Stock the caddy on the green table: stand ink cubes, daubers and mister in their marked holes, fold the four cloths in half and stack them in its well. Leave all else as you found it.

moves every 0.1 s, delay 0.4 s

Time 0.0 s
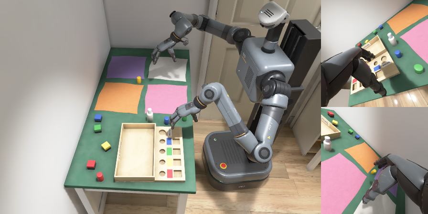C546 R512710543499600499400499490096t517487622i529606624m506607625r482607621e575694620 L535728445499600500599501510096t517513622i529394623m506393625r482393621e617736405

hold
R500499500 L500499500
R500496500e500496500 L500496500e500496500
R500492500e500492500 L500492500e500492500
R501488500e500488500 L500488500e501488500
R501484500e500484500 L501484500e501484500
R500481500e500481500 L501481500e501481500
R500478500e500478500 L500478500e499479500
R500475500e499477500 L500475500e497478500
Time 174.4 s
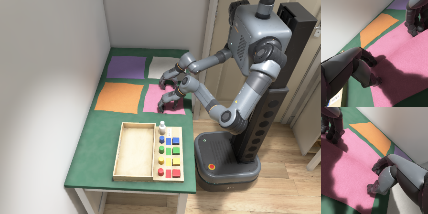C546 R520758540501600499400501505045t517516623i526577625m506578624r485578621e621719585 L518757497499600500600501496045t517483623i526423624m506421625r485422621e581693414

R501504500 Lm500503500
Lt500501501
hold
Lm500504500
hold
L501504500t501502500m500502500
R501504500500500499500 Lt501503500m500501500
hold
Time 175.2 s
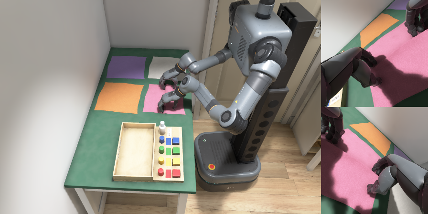C546 R520758540500600500400501505045t517516623i526577625m506578625r485578621e621719585 L518757497499600500600501496044t516483624i526423624m506423625r485422621e580694414

R501503500500500500500 L502503500
Rt500498500i500502500m500501500r500502500 Lt501504500i500498500m500498500r500499500
R501504500t500494500i500505500m500504500r500504500 L501504500t501505500m500497500
Rt500496500i500502500m500502500r500502500 Lt501505500i500498500
R501503500500500500500t500489500i501506500m500509500r499506500 Lt501508500i500495500m500494500r500497500
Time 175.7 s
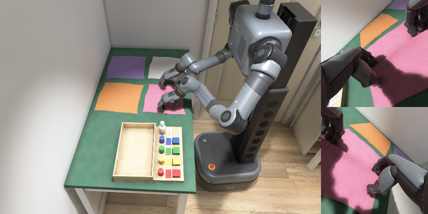C546 R520758540500600500400500505045t517516623i526577625m506577625r485578621e621719586 L518757497499600500600501496043t516483624i526423624m506424625r485422621e580694414

Rt500492501i500501500m500505501r500501500 Lt501507500i500496501m500495501r500499500
R501504500t500486500i501505500m500510500r499506500 Lt500511500i501491501m500490501r500495500
R501504500t500489500i500501500m500504500r500501500 Lt500510500i501490501m500491501
R501504500500500500500t500483499i501506500m500510500r499506500 Lt499503500i501489500m500491500
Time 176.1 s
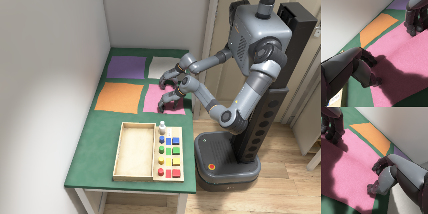C546 R520759540500600500400500505047t517516623i527581625m506579624r484581621e622719586 L518757497499600500600501496046t517485624i526422624m506423624r485421621e581694414

Rt500478498i501510500m500514499r499509500 Lt499497500i501489500m500493500
Rt500477497i501510500m500515499r499510500 L498503500
Rt501482497m500511499 Lt500498500i500495500r500501500
Rm500509500 Lt500495500i500503499m500502500r501506500
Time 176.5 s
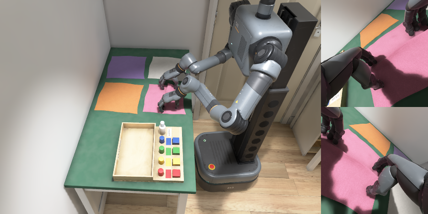C546 R521758540499600500400499505060t517510624i527585625m506587625r484585621e622719586 L518757497499600500600501496062t517496624i527420625m506416624r484416621e581694414

R498502501500500500500t500506502 Lt501490500i499508499m500505500
Rt499512503m500504500 Lt501485499i499511499m500506500
R499502501m500502500 Lt501489499i499508500m500505500r500503500
Rt500512503i500496501m500499501r500496500 Lt500494499m500506500r500504500
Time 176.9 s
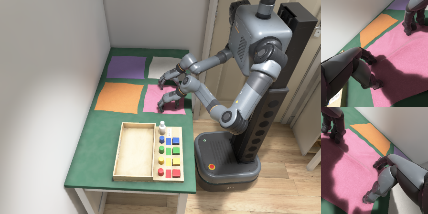C546 R521759540499600500400499505095t517486621i528595625m506599624r483595621e622719586 L518757497499600500600501496062t517493624i527416625m506412624r484416621e581694414

Rt501519503i499491501m500494501 Lt500499500i500503500m500507500r501506500
Rt501526503i499487501m500491501 Lt500501500r501506500
Rt501527501i499489500m500491500
Rm500493500r500498500 Lt500502500m500503500r500503500
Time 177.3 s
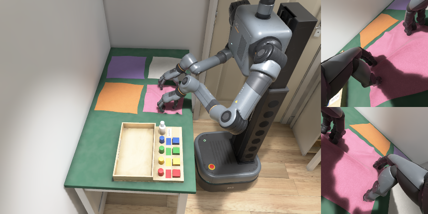C546 R521759540499600500400499505089t516492623i528595625m506601624r483596621e623719586 L518757497499600500600501496044t517481623i526425624m506415624r485422621e581694414

R498504501500500501500t501516500m500496500r500496500
Rt501510499m500496500r501494500
Rt501506499i500501499r501494500 Li500501500
Rt501504499i500502499m500499500 Lt500501500
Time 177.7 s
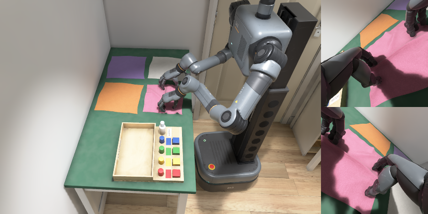C546 R521758540500600500400500505066t516505625i527582626m506593625r483592621e622719586 L518757497499600500600501496042t517481623i526426624m506420624r485429621e581694414

Rm500498500r500496500
Rt501504500r500496500
Rt501504500
Rt501503500i500501500
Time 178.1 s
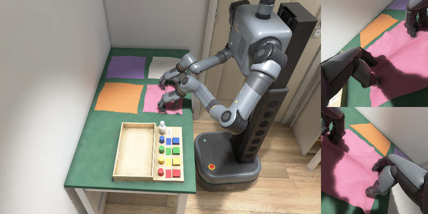C546 R521758540500600500400500504063t516506624i527581625m506589625r484585621e622719586 L518757497499600500600501496043t517483623i526426624m506421624r485430621e581694414

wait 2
Rt501503500
hold
R500503501500500502500i500501500 L501503499500500500500r500499500
R501501501500500503500i500502500r500503500 L501502499500500502500i500499500m500502500r500497500
R501501501500500505500i500503500r500505500 L502501499500500504500i500497500r499494500
R501501500500500506500i500503500m500499500r499506500 L502501499500500505500r499494500
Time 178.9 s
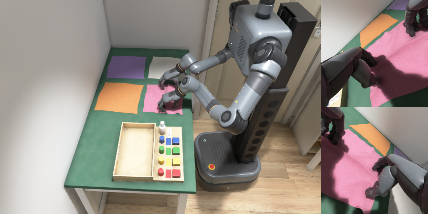C546 R521759540499600500400499504065t516504623i527583625m506588625r484581621e622719586 L518757497499600500600501496043t517483623i526426624m506421624r485430621e581694414

R502501500501500506500 L502502499500500506500t499501501
R502501501501501507500 L503502499500500506500
R502502501500501506500t501503501 L503503499500500505500
R503503500500500504500 L504503499500500503500
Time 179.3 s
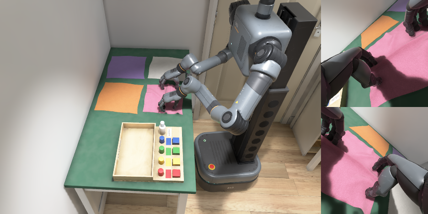C546 R521758540494600499400494504066t516504623i527585625m506588625r484585621e624719586 L518757497494600500600506496043t517483623i526425624m506422624r485426621e582694414

R504503500t501503500 L505504499
R505504500t501502500 L505504499t499505501
R506504500 L506503499t499507501
R507503500500500501500t501499500 L508503499t499510501
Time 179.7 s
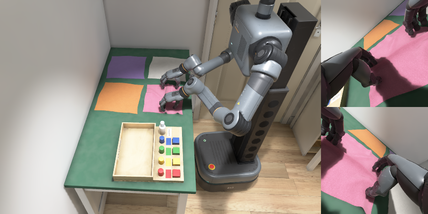C546 R522757540486599500401486505064t516506624i527587625m506587625r484587621e628718587 L519756497486599501599514496041t517481623i526423624m506423624r485423621e584695413

R508503500t501496500 L509504499t499511501
R508503500t501493500 L509504499t499511500
R508503500t501491500 L510504498t499512500
R508503500t501489500 L510504498t500513500
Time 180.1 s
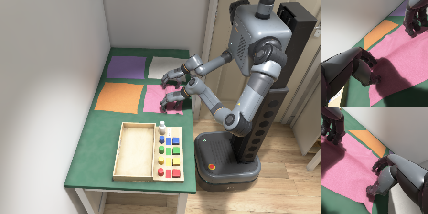C546 R524757540485599500401485504058t516512624i527587625m506587625r484587621e630717587 L521756497486599501599514496039t517478623i526423624m506423624r485423621e585696412

R509503499t500488500 L509504499t500513501
R509503499t500487500 L509504499
R509504500t500487500 L510504499t499512501
R509504500t499486500 L510504499
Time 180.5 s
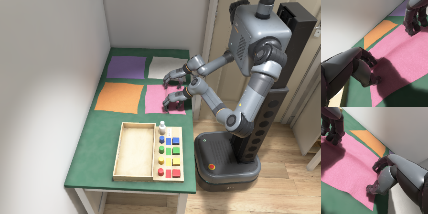C546 R526757540485599500401485504056t517514623i527587625m506587625r484587621e633716588 L523756497486599501599514496040t517480623i526423624m506423624r485423621e587696412

R509504500t499486499 L509504499
R508504500t499486499 L508504499
R507504501t499486498 L507504499
R505504501 L506504499
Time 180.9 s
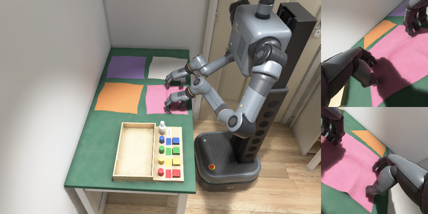C546 R529757539485599500401485504059t518511624i527587625m506587625r484587621e636715588 L526756497486599501599514496044t517483624i526423624m506423624r485423621e589696411

R504504501 L505504499
Rt498489499 Lt500510500
hold
Rt498491499
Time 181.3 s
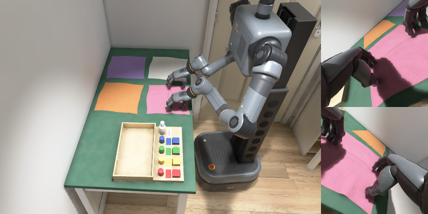C546 R532757539485599500401485504064t518506624i527587625m506587625r484587621e638714588 L529756496486599501599514496044t517484624i526423624m506423624r485423621e590697410

Rt499490499i500499500
R502503501t499500500m500499500r500499500 L503503500
Rt500502500i500498500m500498500r500498500 L502502500i500499500
R501501500501500499500t500502500i500497500m500497500r500496500 L502500500
R500499501501500498500t500503500i500497500m500497500 L501499500r500499500
R499498501t499504500i500496500m500496500r500496500 L499497499t500504500
